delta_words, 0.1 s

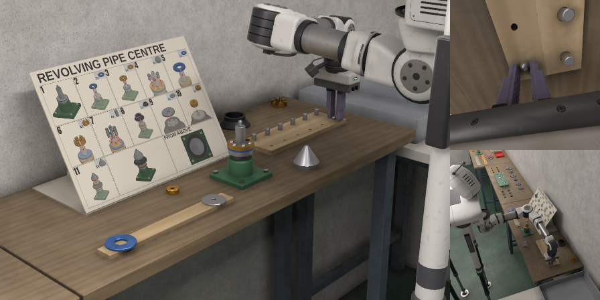R 277 637 1849, 0 100 0, -72 0 69, 16. Base. Camera 1524, -1 37 93, 100 2 0

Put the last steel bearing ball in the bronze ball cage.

R right 0 close 9 B500500500
